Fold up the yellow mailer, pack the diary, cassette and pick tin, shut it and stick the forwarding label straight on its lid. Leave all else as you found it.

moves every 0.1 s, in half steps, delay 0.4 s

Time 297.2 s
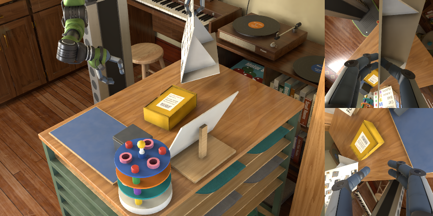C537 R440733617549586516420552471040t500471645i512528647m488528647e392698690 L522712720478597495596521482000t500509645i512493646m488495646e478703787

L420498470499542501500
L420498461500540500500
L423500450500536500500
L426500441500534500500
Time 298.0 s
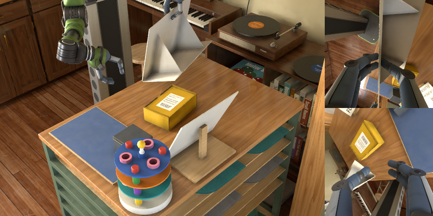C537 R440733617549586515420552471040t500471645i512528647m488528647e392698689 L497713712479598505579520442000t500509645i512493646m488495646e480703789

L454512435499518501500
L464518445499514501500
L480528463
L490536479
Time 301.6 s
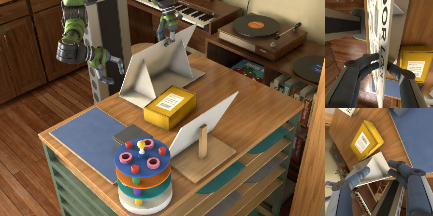C537 R440733617549586515420552471040t500471645i512528647m488528647e392698690 L493730678479597510563521425000t500510645i512493646m488496645e483701766

hold
hold
L501498501
hold
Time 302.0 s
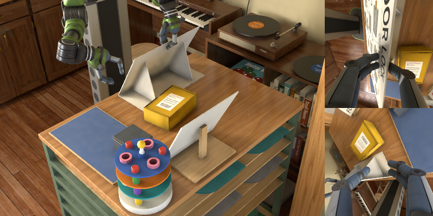C537 R440733617549586515420552471040t500471645i512528647m488528647e392698690 L494731677480597510563521425000t500510645i512493646m488496645e483701766

hold
L500498503
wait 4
Lt500490495i500507497m500510495
L500502503500500500500t500497499i500502499m500503499
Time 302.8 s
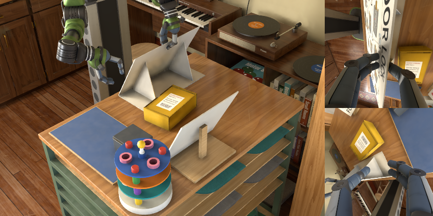C537 R440733617549586516420552471040t500471645i512528647m488528647e392698690 L494731676480597510563521425000t500510646i512493646m488496645e483701765

Lt500501500i500499500m500499500
Lt500502500i500497500m500497500
Lt500503500i500497500m500497500
Lt500504500i500495500m500495500
L500500503t500512500i500487501m500485501
Lt500519500i500479501m500478501
Lt500517500i500481501m500479501
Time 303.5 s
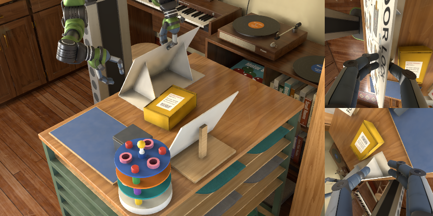C537 R440733617549586515420552471040t500471645i512528647m488528647e392698690 L494731676480597510563521425004t500513646i512491646m488493646e483701765

hold
hold
hold
hold
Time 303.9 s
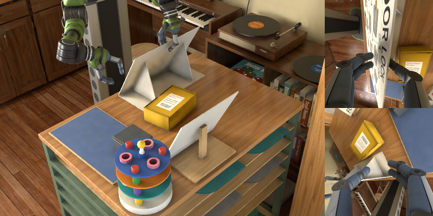C537 R440733617549586516420552471040t500471645i512528647m488528647e392698690 L494732676480597510563521425040t500530646i512473647m488474647e483701766

L500498503
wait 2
L500496503
L501494501
L503488500
L510474493
L517456486
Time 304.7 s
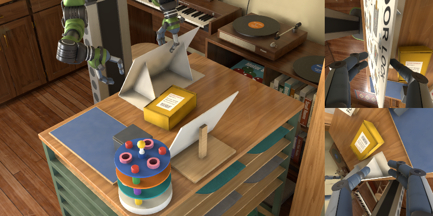C537 R440733617549586516420552471040t500471645i512528647m488528647e392698690 L494731676480597510563521425049t500534646i512468647m488467647e483701766

L521442479
L521434479
L515422484
L508410494
